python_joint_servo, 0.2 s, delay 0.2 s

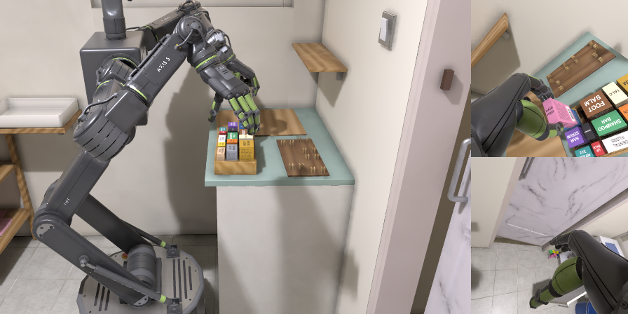R joints 142 96 -102 130 75 -111 61, 318 -444 343, -1 -1 -100, 79 -62 0, 96, tips 15 -12 123, 21 106 124, 4 106 125, -13 107 122, -28 104 102. L joints 113 42 -109 127 64 -71 84, 440 111 221, 0 2 -100, -99 13 0, 45, tips 16 -14 125, 22 -74 125, 5 -74 125, -10 -40 66, -22 -39 60. Torso joints 407. Base. Camera 187 -1338 708, 13 88 -45, 99 -15 0
right.servo_j([2.474, 1.673, -1.772, 2.267, 1.313, -1.930, 1.072])
right.gripper.move(0.096)
right.move_thumb(0.015, -0.012, 0.123)
right.move_index(0.021, 0.106, 0.124)
right.move_middle(0.004, 0.106, 0.125)
right.move_ring(-0.013, 0.107, 0.122)
right.move_little(-0.028, 0.104, 0.102)
left.servo_j([1.964, 0.732, -1.895, 2.210, 1.118, -1.240, 1.459])
left.gripper.move(0.045)
left.move_thumb(0.016, -0.014, 0.125)
left.move_index(0.022, -0.074, 0.125)
left.move_middle(0.005, -0.074, 0.125)
left.move_ring(-0.010, -0.040, 0.066)
left.move_little(-0.022, -0.039, 0.060)
torso.move(0.407)
base.move(0.000, 0.000, 0.000)

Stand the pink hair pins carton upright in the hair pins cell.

right.servo_j([2.476, 1.672, -1.770, 2.266, 1.316, -1.932, 1.072])
left.servo_j([1.917, 0.690, -1.902, 2.173, 1.074, -1.187, 1.437])
left.gripper.move(0.030)
left.move_thumb(0.016, -0.022, 0.124)
left.move_index(0.021, -0.068, 0.124)
left.move_middle(0.005, -0.071, 0.124)
left.move_ring(-0.010, -0.040, 0.067)
left.move_little(-0.021, -0.039, 0.060)
